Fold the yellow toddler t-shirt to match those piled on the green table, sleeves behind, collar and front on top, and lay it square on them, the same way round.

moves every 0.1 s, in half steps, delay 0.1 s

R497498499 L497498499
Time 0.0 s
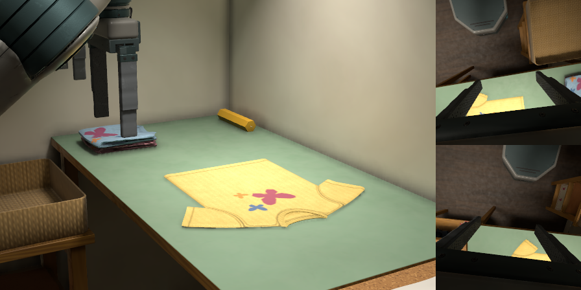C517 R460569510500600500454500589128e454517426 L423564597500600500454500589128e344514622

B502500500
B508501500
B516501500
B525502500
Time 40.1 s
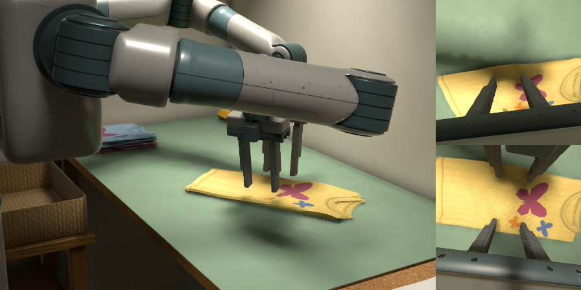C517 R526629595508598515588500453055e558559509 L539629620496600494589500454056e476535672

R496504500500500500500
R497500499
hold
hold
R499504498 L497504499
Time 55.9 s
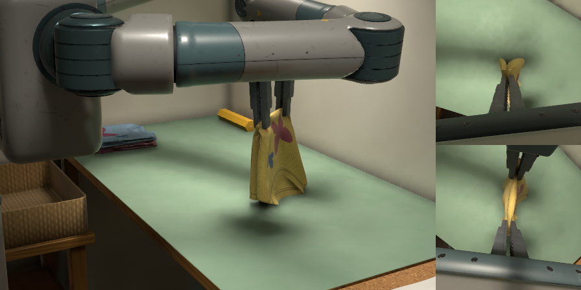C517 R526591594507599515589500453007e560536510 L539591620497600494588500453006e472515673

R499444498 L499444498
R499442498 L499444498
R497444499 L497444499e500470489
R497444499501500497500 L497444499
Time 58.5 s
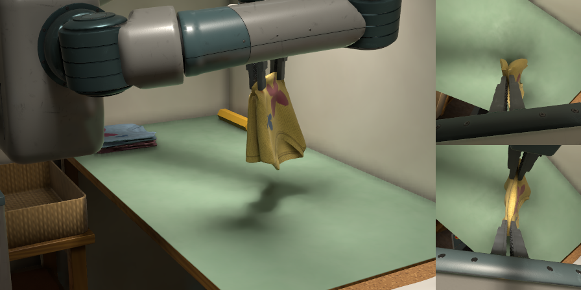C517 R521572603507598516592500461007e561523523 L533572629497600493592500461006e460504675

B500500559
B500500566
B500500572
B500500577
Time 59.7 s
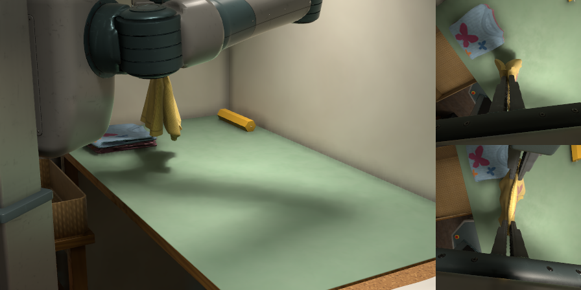C517 R465572653497598517598500519007e544523607 L459572681502600493598500519006e376504679

B500500530
B500500518
B500500508
hold
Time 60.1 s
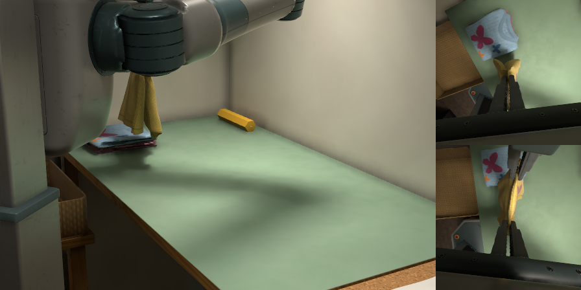C517 R455572657496598517596499527007e537523619 L447572685502600493596500527006e363504675

hold
hold
hold
hold
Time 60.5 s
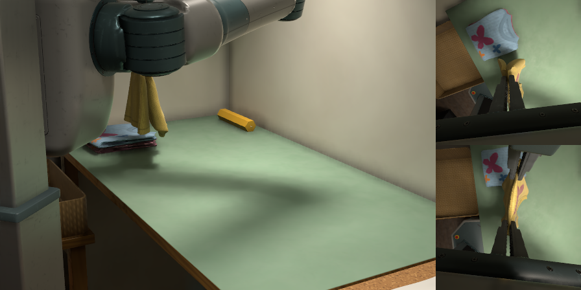C517 R455572657496598517596500527007e537523620 L448572685502600493596500527006e362504675

hold
hold
hold
hold
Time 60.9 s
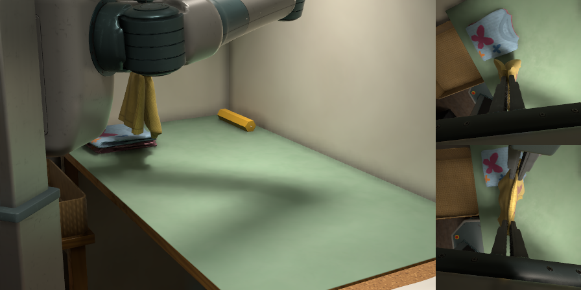C517 R455572657496598517596500527007e537523620 L448572685502600493596500527006e362504675

hold
hold
hold
hold
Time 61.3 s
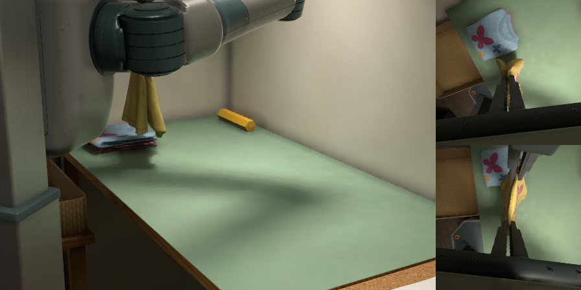C517 R455572657496598517596500527007e537523620 L448572685502600493596500527006e362504675

hold
hold
hold
hold
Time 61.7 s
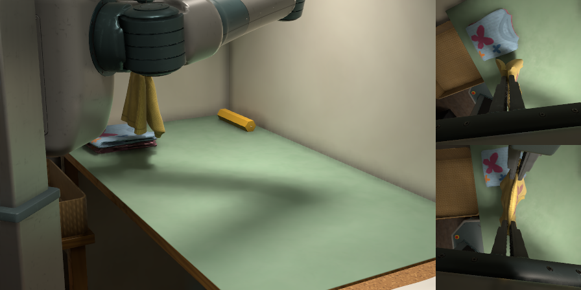C517 R455572657496598517596500527007e537523620 L448572685502600493596500527006e362504675

hold
hold
hold
hold
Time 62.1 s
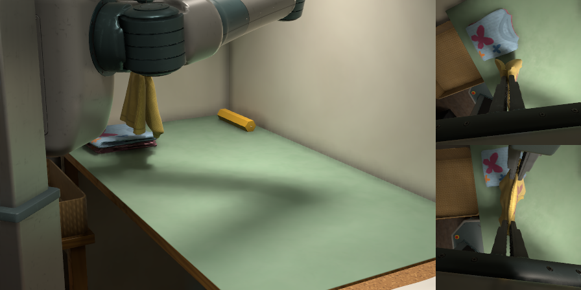C517 R455572657496598517596500527007e537523620 L448572685502600493596500527006e362504675

R503498507502498499500 L500498506502498499500
R505500517 L502500516
R509500533503496497500 L506500532505496496500
R512500545505494496500 L508500542507494495500
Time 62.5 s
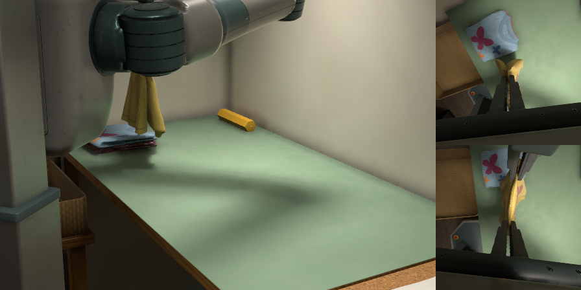C517 R456572660496598518596499528007e536524620 L448572687503600494596499528006e363505675

R515500552506492493500 L508500551507492495500
R516500556509492494500 L508500553509492494500
R517500558509492494500 L509500555509492494500
R516500556509492494500 L509500555509492494500e512506502
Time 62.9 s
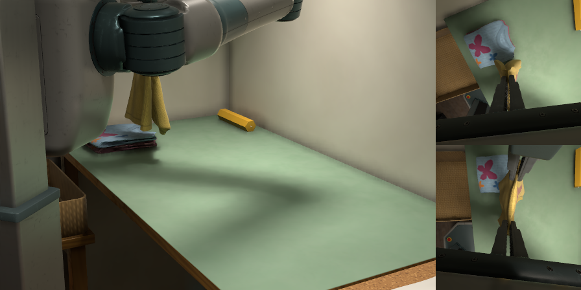C517 R458572668498598521595495531007e535524621 L449573695505600497595496531006e363506675

R516500556509492494497 L509500555509492494500e513504501
R516500556509492494500 L509500555509492494500
R517500558509492494500 L509500555509492494500
R514500557509492494500 L509500555508492493500
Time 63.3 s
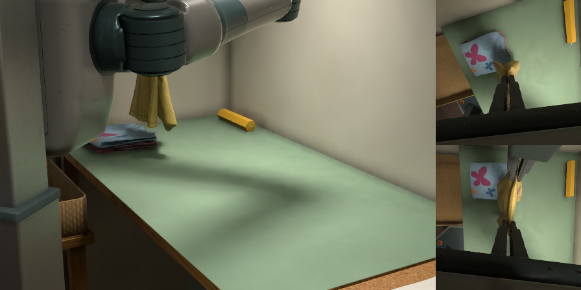C517 R461573678500597525593491535007e534524622 L451573705509600502593491536006e365507676

R515500559509492494500 L509500555508492493500
R516500556506492493500 L509500555509492494500
R516500556506492493500 L509500555509492494500
R516500556509492494500 L511500554509492494500
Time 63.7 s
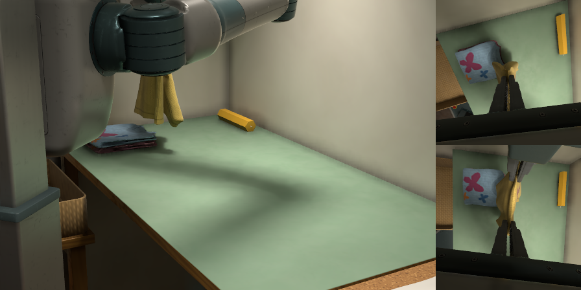C517 R464573688502596528591486539007e532524623 L453573714512599506591487539006e366509676

R516500556509492494500 L509500555509492494500e522510502
R516500556509492494500 L509498555509492494500e524508501
R516500556509492494500 L508498553509492494500e524508501
R516500556509492494500 L508498553509492494500e524512501
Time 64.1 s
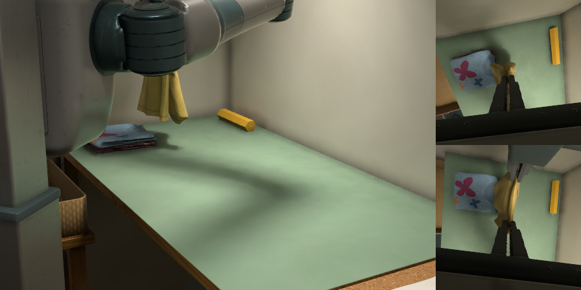C517 R467574697504595532589482542007e530525624 L455574723515598511589482542006e369510676

R516500556509492494500 L509500555509492494500e529514501
R517500558509492494500 L509500555509492494500
R515498559509492494500 L509498555508492493500
R514498555507492495500 L508498553508492493500
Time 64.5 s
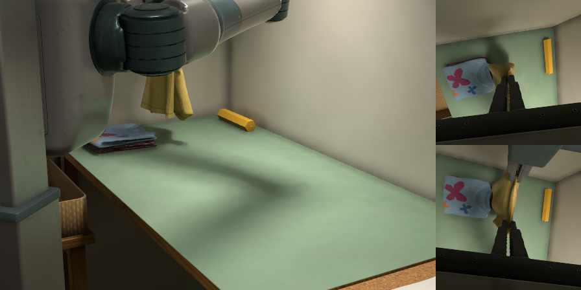C517 R469574706505593535587478545007e528525625 L456574731517598515587479545006e372511676

R513498547507494495500 L507498545507494495500
R511498537505494496500 L505500535505494496500
R506498521 L504498520
R504498509
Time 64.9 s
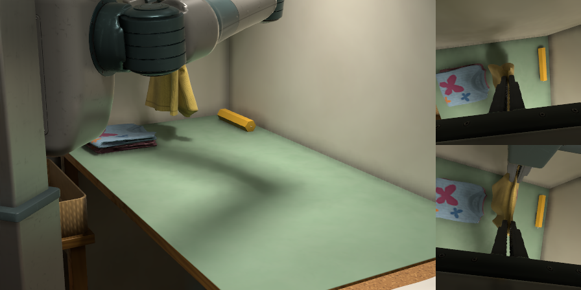C517 R471574714506592538584475547006e526525627 L457574739519597518585475547006e375513676

hold
R499498498502500499500 L499498498
L499498498
R501498497
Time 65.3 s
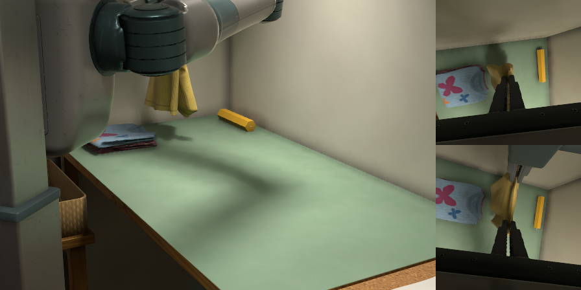C517 R472574715506592539584474548006e525525627 L458574740519596518584474547006e376514676

hold
R501500497 L498500496
R498504496 L498506496
R498512496499500498500 L498514496
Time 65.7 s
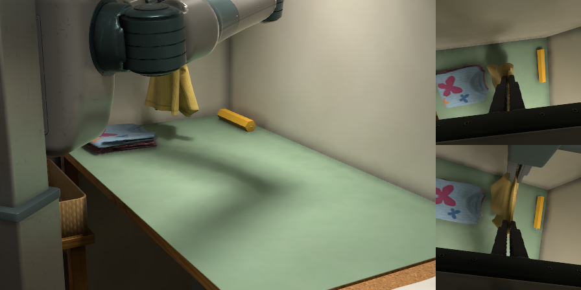C517 R472574715506592539584474547006e525525627 L458574740519596518584474547006e376514676

R498522496497500497500 L497524497
R498530496 L497530497
R498534496497500497500 L497534497
R498536496497502497500 L497536497499500498500
